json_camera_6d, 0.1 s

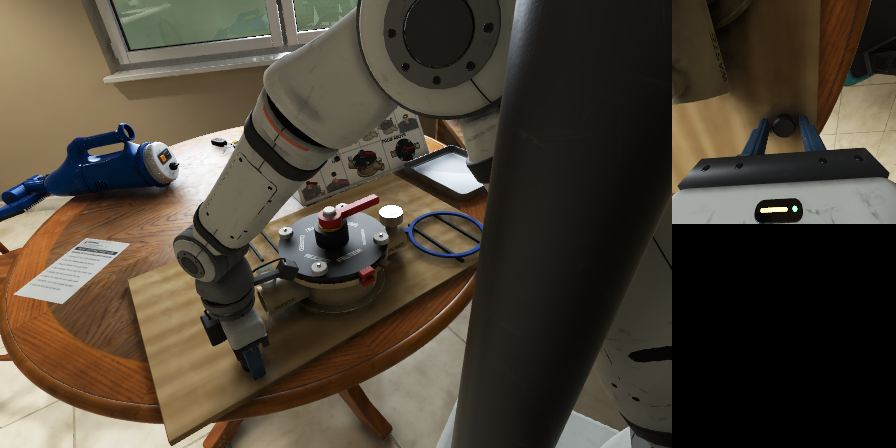R -132 210 606, 9 82 57, 53 45 -72, 43. Base. Camera 529, -10 -81 -57
{"arm": {"position": [-0.132, 0.210, 0.606], "rotation": [0.845, -0.367, 0.389, 0.526, 0.446, -0.724], "gripper": 0.043}, "base": [0.000, 0.000, 0.000]}

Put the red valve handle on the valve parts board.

{"arm": {"position": [-0.133, 0.204, 0.602], "rotation": [0.845, -0.366, 0.390, 0.527, 0.447, -0.723], "gripper": 0.043}, "base": [0.000, 0.000, 0.000]}
